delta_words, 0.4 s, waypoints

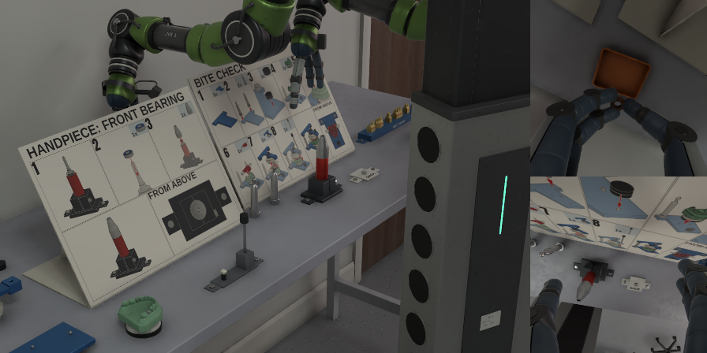R 81 614 1824, 0 100 0, 36 0 93, 126, tips 0 -75 145, 12 74 147, -12 75 146. L -307 688 1727, 1 100 2, -25 2 -97, 3, tips 0 13 145, 12 -10 146, -12 -5 146. Base. Camera 817, 0 41 91, 100 1 0

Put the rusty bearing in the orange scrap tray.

R right 0 tipaway 0t500500500i500500500m500500500 L right 4 down 91 near 1 tipaway 1 ccw 14 close 3t500491496i500514494m500500500 B500500500
